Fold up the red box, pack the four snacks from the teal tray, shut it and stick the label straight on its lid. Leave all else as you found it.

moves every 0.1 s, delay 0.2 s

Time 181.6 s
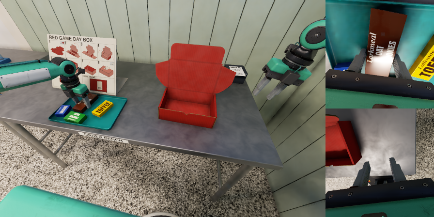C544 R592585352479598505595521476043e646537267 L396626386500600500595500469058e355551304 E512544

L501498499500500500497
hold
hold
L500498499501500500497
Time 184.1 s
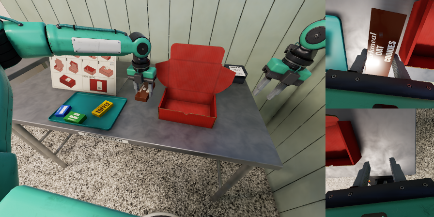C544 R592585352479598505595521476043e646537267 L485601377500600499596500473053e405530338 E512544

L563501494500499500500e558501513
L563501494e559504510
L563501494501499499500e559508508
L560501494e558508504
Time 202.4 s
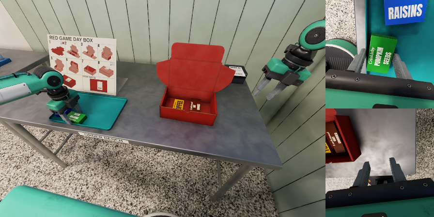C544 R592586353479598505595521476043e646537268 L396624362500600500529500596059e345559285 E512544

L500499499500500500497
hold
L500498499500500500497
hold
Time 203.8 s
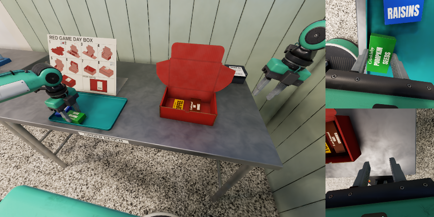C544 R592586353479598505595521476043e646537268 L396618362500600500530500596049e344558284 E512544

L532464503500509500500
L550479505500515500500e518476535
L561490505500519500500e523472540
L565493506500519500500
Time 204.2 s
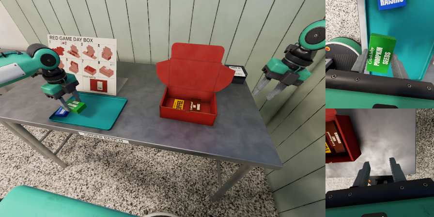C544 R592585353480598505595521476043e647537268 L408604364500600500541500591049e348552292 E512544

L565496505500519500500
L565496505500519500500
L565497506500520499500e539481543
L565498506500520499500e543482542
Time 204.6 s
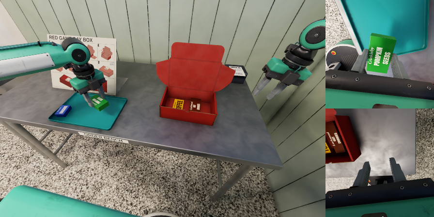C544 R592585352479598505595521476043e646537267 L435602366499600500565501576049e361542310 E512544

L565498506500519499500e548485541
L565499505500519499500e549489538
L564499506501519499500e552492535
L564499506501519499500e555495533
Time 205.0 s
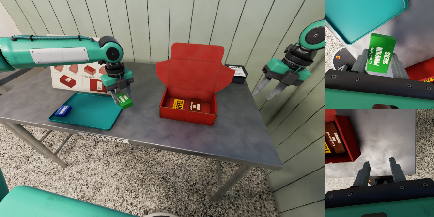C544 R592586352479598505595521476043e646537267 L466602369499600499586501552049e380535327 E512544

L564499506500519500500e556498530
L564500506500520500500e558500527
L564500506500520499500e559502523
L564500506501519499500e560504519
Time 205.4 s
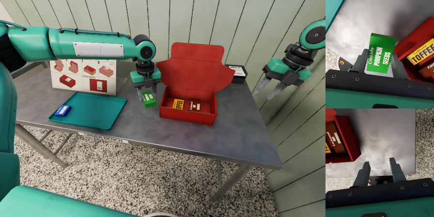C544 R592585352479598505595521476043e646537267 L490602371499600500596501529049e404534339 E512544

L564501506501519499500e561507516
L564501506500519499500e563508512
L563501506500519499500e564509508
L560502506501518500500
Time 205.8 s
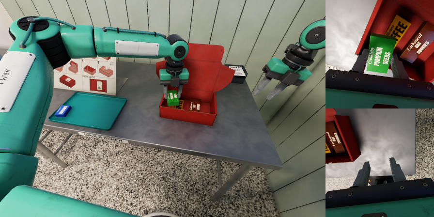C544 R592585352479598505595521476043e646537267 L517602374500600499600500501049e429535345 E512544

L549501505501515500500
L535500504501511499500
L517499503501506499500
hold
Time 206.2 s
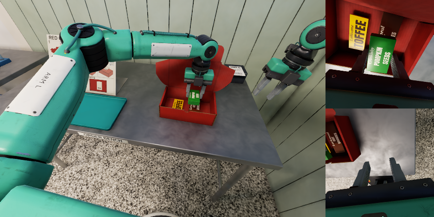C544 R592586352479598505595521476043e645537267 L538603375499600500598500479049e450539346 E512544

hold
hold
hold
hold
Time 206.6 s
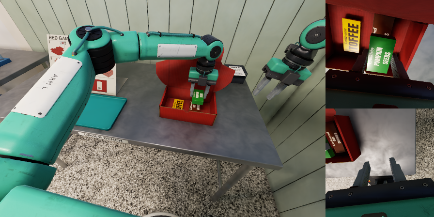C544 R592585352479598505595521476043e646537267 L540603376500600500597500477049e452540346 E512544

L498499500
L497499500
hold
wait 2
L499508500
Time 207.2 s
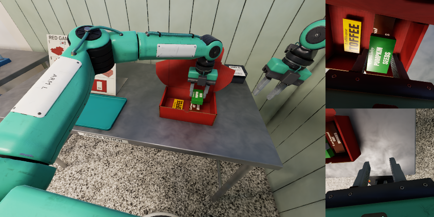C544 R592585352479598505595521476043e646537267 L540603376500600500597500477049e451540346 E512544

L499518500
L499528501e505516503
L500531501e505515502
L499526501
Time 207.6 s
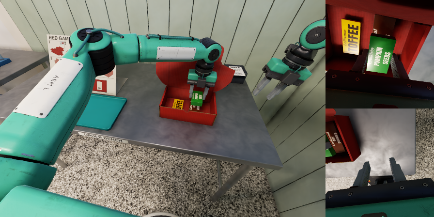C544 R592585352479598505595521476043e646537267 L540608376500600500597500477049e452543347 E512544

L499518500500500500516
L499509499
hold
hold
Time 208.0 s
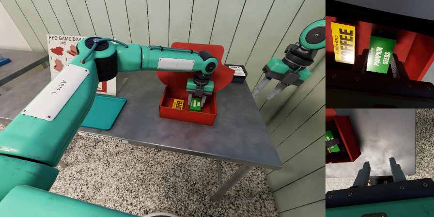C544 R592585352479598505595521476043e646537267 L540619377500600500597500477065e453548347 E512544

hold
hold
L499496499
L499485500
L496472500
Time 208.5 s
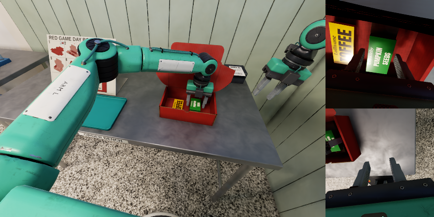C544 R592585352479598505595521476043e646537267 L540619377500600500597500477065e453548347 E512544

L485462499500499500500e486481498
L470461497e471477498
L452473496500498500500e455483499
L440488496500497500500e443491498
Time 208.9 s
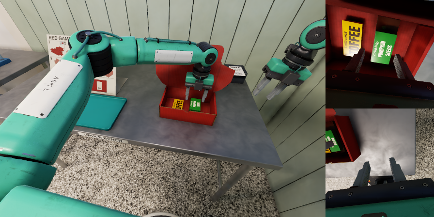C544 R592586352479598505595521476043e645537267 L534605377500600500598500478065e446540347 E512544

L434497496499497500500e440497496
L433498495499497500500e439498492
L433498494500497500500e440499488
L434497494500497500500e440501484
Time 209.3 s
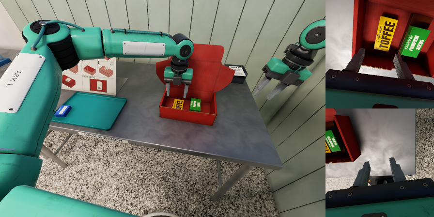C544 R592585352479598505595521476043e646537267 L508602375500600500598500482065e421536344 E512544

L434498495500497500500e443503481
L433499495499497501500e445505478
L433499495499497501500e447506475
L434498495500497500500e449508472
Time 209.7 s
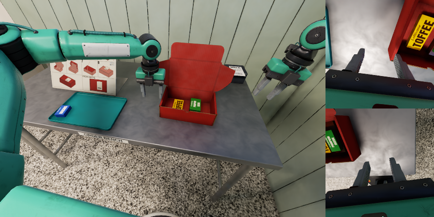C544 R592585352479598505595521476043e646537267 L481602374500600500599500486065e395537336 E512544

L434499495500497500500e451509469
L434499495499497501500e454511467
L435499495499497501500e458512466
L435499495500497501500e461513464
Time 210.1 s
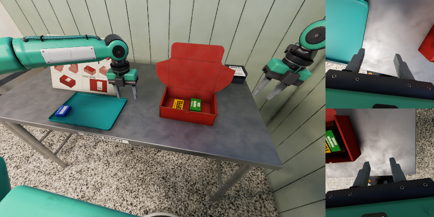C544 R592585352479598505595521476043e646537267 L453601372500600500600500491065e374541323 E512544

L435498495500497500500e464512462
L435498495500497500500
L435498495500497501500
L435499495500497501500
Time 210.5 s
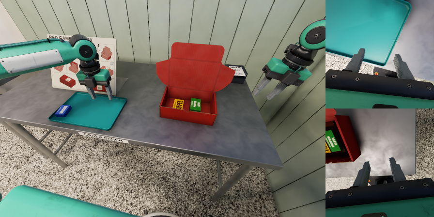C544 R592585352479598505595521476043e646537267 L425601371501600500600499495065e357546306 E512544

L435498495500497501500
L435498495500497501500
L436498495500497501500
L438498495500497500500
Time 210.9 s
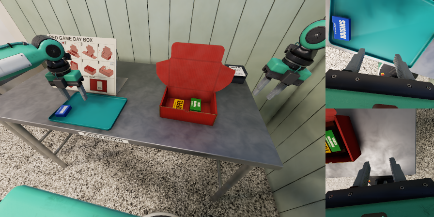C544 R592585353479598505595521476043e646537267 L398601369500600500600500499065e347555291 E512544

L449498496500497500500
L464499497
L482498498
L494498499
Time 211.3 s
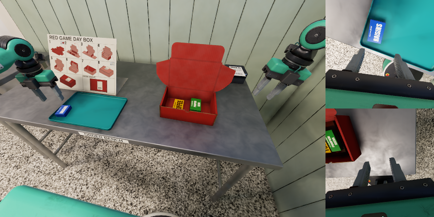C544 R592585353479598505595521476043e647537268 L376601368501600500600499503065e343559281 E512544

hold
hold
hold
hold
L502499499
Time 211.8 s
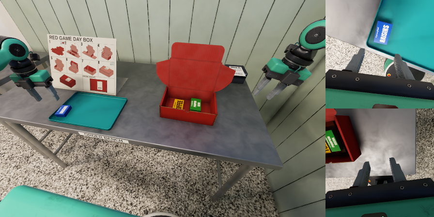C544 R592585353479598505595521476043e646537268 L374600368500600500600500503065e343560281 E512544

L503498498
L503498498
hold
hold
L500508504
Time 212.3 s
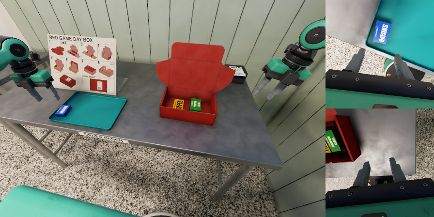C544 R592585353479598505595521476043e646537268 L375600368500600500600500503065e343560281 E512544

L501518508500502500497
L501528513500503500500
L500534514500503500500e506496514
L500535510500503501500e504497511
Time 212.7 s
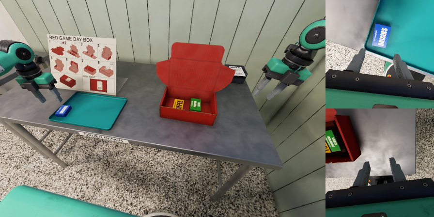C544 R592585353479598505595521476043e646537268 L375607371500600500600500501062e344559284 E512544

L500530505e503499507
L501526501e502501505
L501520500501500500497e501501503
L500511499
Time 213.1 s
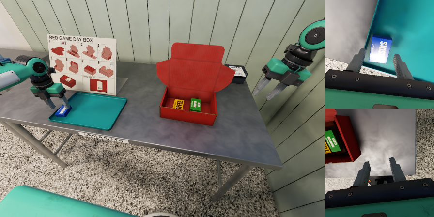C544 R592585353479598505595521476043e646537267 L375621375500600499600500498062e345559287 E512544

L500503499500500499497
hold
L501500499500500500497
hold
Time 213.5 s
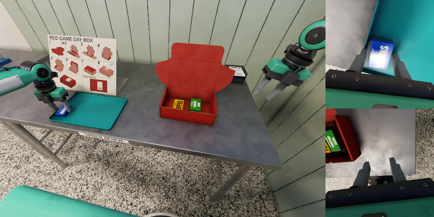C544 R592586353479598505595521476043e646537268 L375624375500600500600500498056e345559287 E512544

L501500498500500499497
L501500498500500499500
L501500498500500499497
hold
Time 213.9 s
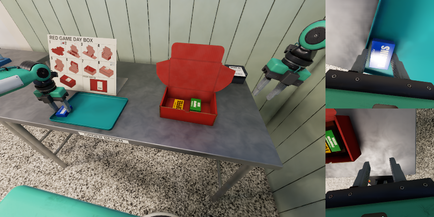C544 R592586353479598505595521476043e646537268 L375624375500600500600500498051e345559287 E512544

L501500499500500500497
hold
L500500499500500499497
hold
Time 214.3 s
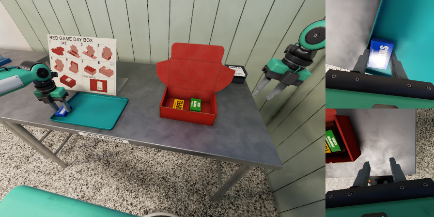C544 R592586353479598505595521476043e646537268 L375624375499600501600501498045e345559287 E512544

hold
L501499499
L501496499
L501486499
L501472499500500500500
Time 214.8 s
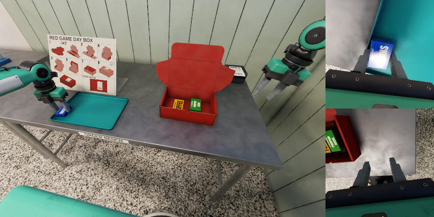C544 R592586353479598505595521476043e646537268 L375624375500600500600500498044e345559286 E512544

L505459499
L513453500
L532462501500501500500
L550477502500502500500e511483522
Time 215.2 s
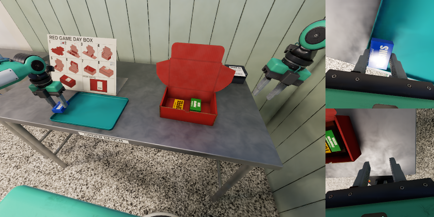C544 R592585353479598505595521476043e647537268 L376612375500600501600500498044e345558287 E512544

L561489503499503500500e515482529
L564492503500503500500e518483532
L565496502500503500500
L565496503500503500500
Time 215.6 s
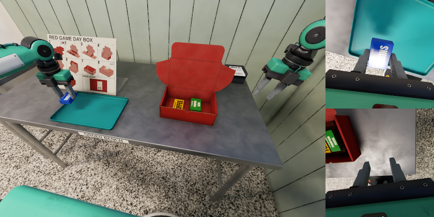C544 R592585353479598505595521476043e646537268 L397603376500600500600500495044e351551297 E512544

L566496503500503499500
L565497503500503499500e531483537
L565498502
L565498502501502500500
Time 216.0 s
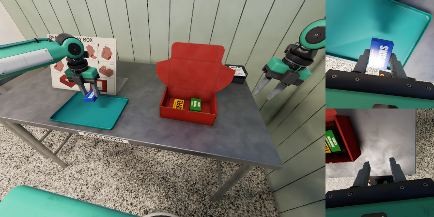C544 R592585352479598505595521476043e646537267 L425602377500600500600500491044e362545312 E512544

L565499502500503500500
L564499503500503499500e544489535
L564499504500503499500e547490533
L564499503501503500500e550492531
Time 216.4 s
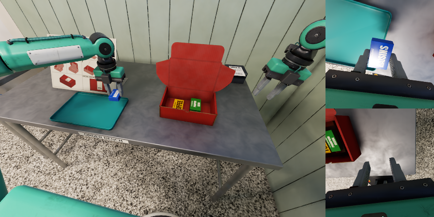C544 R592585352479598505595521476043e646537267 L455602378500600500599500487044e378540327 E512544

L565500503501503500500e553495529
L564500503500503499500e554497526
L564501503500503499500e556499523
L564501503e558501520
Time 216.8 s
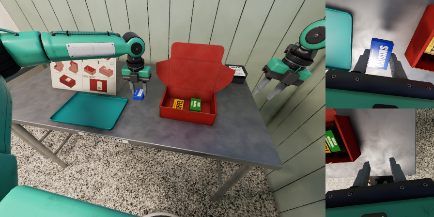C544 R592585352479598505595521476043e646537267 L479602380499600500599501483044e400537339 E512544

L564501503501502500500e560503517
L561501503501503500500e559504513
L550501502501503499500e548503508
L535501501
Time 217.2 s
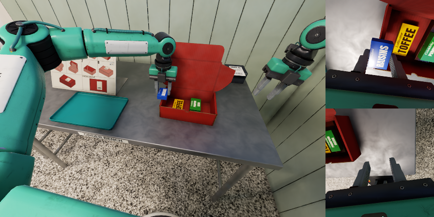C544 R592585352479598505595521476043e646537267 L507603381499600500598501479044e425537345 E512544

L517500501
hold
hold
hold
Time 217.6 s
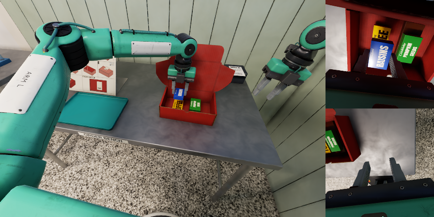C544 R592586352479598505595521476043e646537267 L520604382500600500597500478044e434538346 E512544

L499498499
hold
L498498499
L497499500
L497499500
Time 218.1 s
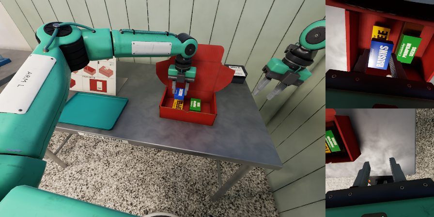C544 R592586352479598505595521476043e646537267 L520603382500600500597500478044e433538346 E512544

hold
hold
hold
L499509499
L499520499
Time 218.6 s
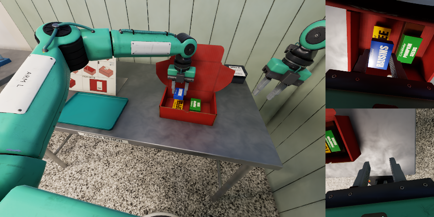C544 R592586352479598505595521476043e646537267 L519603382500600500597500478044e433538346 E512544

L499531499500501500500
L499535499
L499530498e504515503
L499519499500500500516
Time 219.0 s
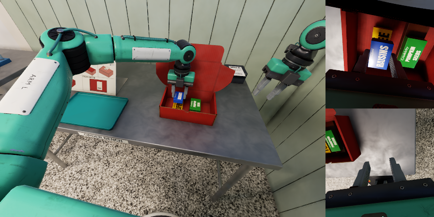C544 R592586352479598505595521476043e646537267 L519615382500600500597500477044e433544348 E512544

L499508499
L499503499
hold
R499499500501499500500
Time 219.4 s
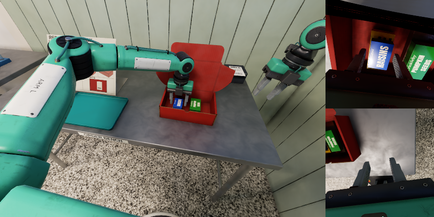C544 R592585352479598505595521476043e646537267 L519620382500600500597500477060e434546348 E512544

R498497505504494501500
R497496510508488503500 L499496499
R497494514511484504500 L499485499
R497494516513482504500 L498472500
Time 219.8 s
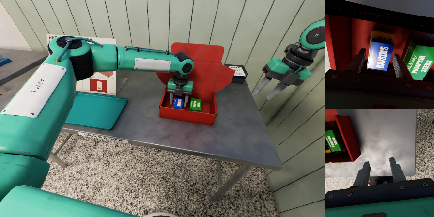C544 R592585354477597509596524486043e646538267 L519620382500600500597500477060e434546348 E512544

R496493517513480504500 L493457501501504499500e493481496
R496493517513480504500 L486447502502509497497e481476493
R495492517513480504500 L472449503503517494500e464482492
R495492517514481505500 L460458504504525492497e449493490
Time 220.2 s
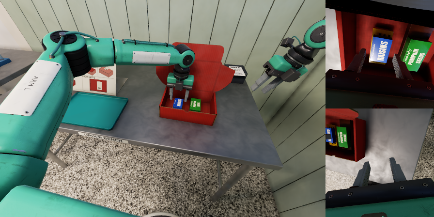C544 R591583362467593519594530518043e647542268 L517604382502600502596499471057e429538346 E512544

R495493517514480505500 L453464505505529491500e443499487
R496493516513480504500 L454465506506530490497e444502484
R496493516513480504500 L459466508506530490500e453505485
R496493515513481505500 L465469510506530490497e464509488
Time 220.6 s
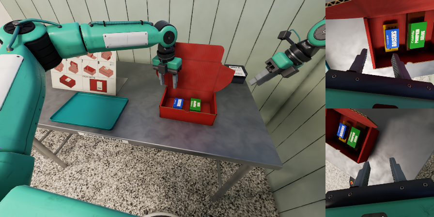C544 R590580368456586524584530546043e647547270 L502589384514599505580492440051e406536341 E512544

R497493515514481505500 L475473515505530491500e478511493
R496493515514480504500 L484476520506530491500e491509498
R496493515514480504500 L493478524506531491500
R496493515513480505500 L498480527506531490500
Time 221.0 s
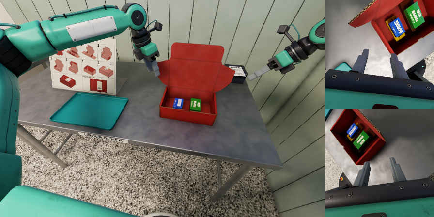C544 R589577375443578526565523572043e645551274 L489577390530595504545489412048e395540337 E512544

R497493514513480505500e488508519 L503483529506530490500
R497493514513481504500e487508519 L504484529506529491497
R497493512512483504500e486509520 L504485525506526492497
R497495509510485504500e486507519 L502488519505520493500
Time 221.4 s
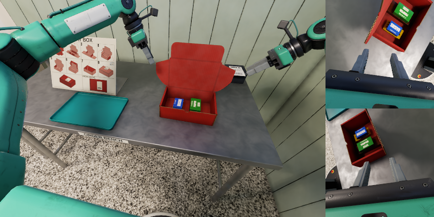C544 R587575382431569522540510591043e641555281 L488569402544590495501494400048e402543341 E512544

R498497504506491502500e491503511 L501494510503511496500
R498497501e495502505
hold
L499498498500500500500
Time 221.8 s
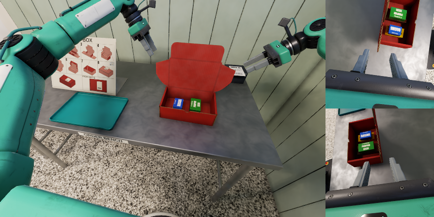C544 R587573385425564517523500597043e638557285 L489566409549586488477500403045e408544343 E512544

hold
hold
hold
hold
